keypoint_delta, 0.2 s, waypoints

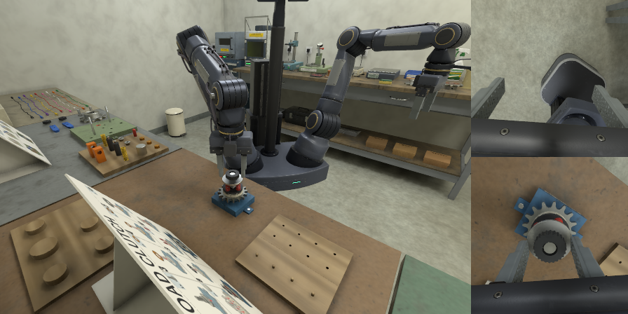R -14 352 533, 0 100 1, 100 0 -7, 52. L 620 242 724, 0 100 0, -79 0 -61, 110. Base. Camera 464, -1 49 87, 100 1 0

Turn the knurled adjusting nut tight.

R500501500524499498476499501 L500500500 B500500500
